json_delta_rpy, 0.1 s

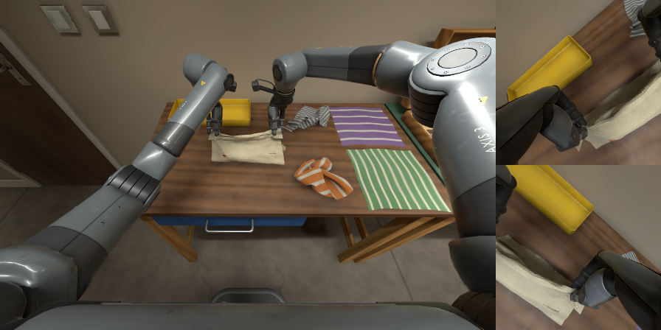R 649 -92 952, -46 -1 -89, 89 0 -46, 0, tips 16 36 124, 24 48 124, 6 48 125, -13 47 121. L 645 113 950, -47 -1 -88, -88 0 47, 0, tips 17 -33 122, 23 -47 123, 6 -44 123, -13 -48 121. Base. Head 0 52. Camera 125 0 1416, 62 0 -79, 0 -100 0

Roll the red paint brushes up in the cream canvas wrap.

{"right": {"position": {"x": 2.8, "y": -0.3, "z": -4.0}}, "left": {"position": {"x": 1.7, "y": 0.2, "z": -3.3}}}
